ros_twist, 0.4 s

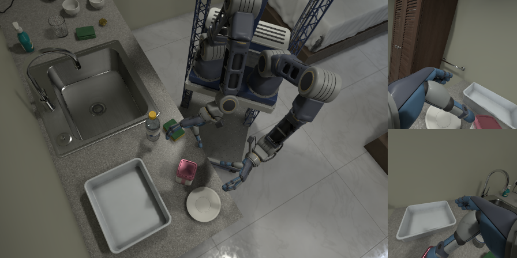R 675 -136 291, 72 0 -70, 7 -100 7, 81, tips 13 -22 97, 18 100 98, 3 101 98, -11 101 96. L 720 44 209, 33 -89 -33, -94 -29 -15, 81, tips 13 10 103, 18 -89 104, 3 -89 105, -11 -90 102. Camera 1086 -96 1243, -45 -2 -89, -26 96 11

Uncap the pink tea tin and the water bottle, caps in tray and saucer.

right_twist: {linear: {x: 0.036, y: 0.092, z: -0.198}, angular: {x: -0.01, y: 0.30, z: -0.15}}
right_gripper: {position: 0.081}
right_thumb: {thumb_x: 0.000, thumb_y: 0.000, thumb_z: 0.000}
right_index: {index_x: 0.000, index_y: 0.000, index_z: 0.000}
right_middle: {middle_x: 0.000, middle_y: 0.000, middle_z: 0.000}
right_ring: {ring_x: 0.000, ring_y: 0.000, ring_z: 0.000}
left_twist: {linear: {x: -0.017, y: -0.025, z: -0.222}, angular: {x: -0.07, y: 0.08, z: -0.58}}
left_gripper: {position: 0.081}
left_thumb: {thumb_x: 0.000, thumb_y: 0.000, thumb_z: 0.000}
left_index: {index_x: 0.000, index_y: 0.000, index_z: 0.000}
left_middle: {middle_x: 0.000, middle_y: 0.000, middle_z: 0.000}
left_ring: {ring_x: 0.000, ring_y: 0.000, ring_z: 0.000}
